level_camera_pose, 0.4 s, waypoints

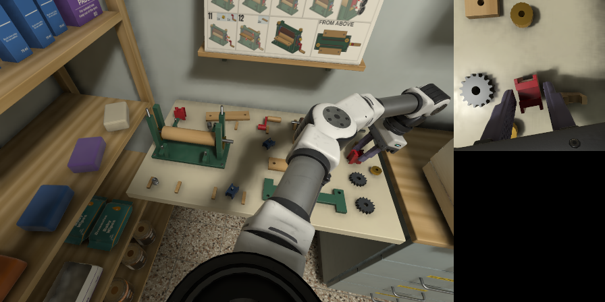R 436 560 466, -34 94 0, 1 0 100, 35. Base. Head 10 50. Camera 604, 0 76 65, 100 0 0
R609640366466594500501500600035 B500500500 E500500

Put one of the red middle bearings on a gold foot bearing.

R608642366466594500500500600035 E499500
